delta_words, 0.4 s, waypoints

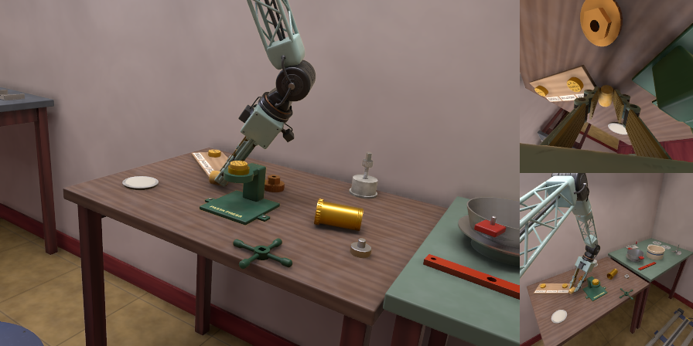R -67 398 1200, -48 83 29, -19 23 -96, 37. Camera 1198, 2 31 95, 100 -7 0

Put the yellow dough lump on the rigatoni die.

R up 15 close 2
